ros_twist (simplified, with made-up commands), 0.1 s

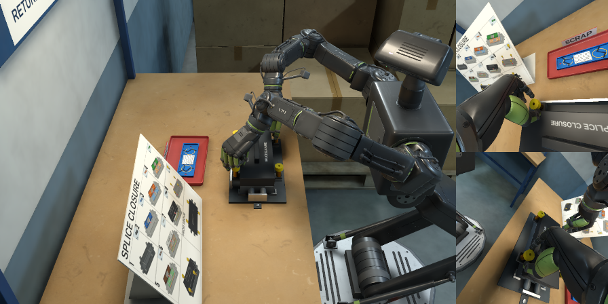R 395 -88 92, 0 -1 -100, 6 100 -1, 18, tips 15 24 124, 15 70 126, 7 44 74, -10 40 66, -21 39 60. L 527 84 94, 1 -1 -100, -89 -45 0, 17, tips 15 -25 124, 15 -70 126, 6 -43 74, -10 -40 66, -21 -39 59. Base. Camera 491 1135 996, 4 -78 -63, -100 -3 -2

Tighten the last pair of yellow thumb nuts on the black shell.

right_twist: {linear: {x: 0.000, y: 0.004, z: 0.001}, angular: {x: 0.02, y: 0.02, z: 2.11}}
right_gripper: {position: 0.017}
right_thumb: {thumb_x: 0.000, thumb_y: 0.000, thumb_z: 0.000}
right_index: {index_x: 0.000, index_y: 0.000, index_z: 0.000}
right_middle: {middle_x: 0.000, middle_y: 0.000, middle_z: 0.000}
right_ring: {ring_x: 0.000, ring_y: 0.000, ring_z: 0.000}
right_little: {little_x: 0.000, little_y: 0.000, little_z: 0.000}
left_twist: {linear: {x: 0.001, y: 0.012, z: 0.005}, angular: {x: 0.02, y: 0.06, z: 2.09}}
left_gripper: {position: 0.017}
left_thumb: {thumb_x: 0.000, thumb_y: 0.000, thumb_z: 0.000}
left_index: {index_x: 0.000, index_y: 0.000, index_z: 0.000}
left_middle: {middle_x: 0.000, middle_y: 0.000, middle_z: 0.000}
left_ring: {ring_x: 0.000, ring_y: 0.000, ring_z: 0.000}
left_little: {little_x: 0.000, little_y: 0.000, little_z: 0.000}
cmd_vel: {linear: {x: 0.000, y: 0.000}, angular: {z: 0.00}}
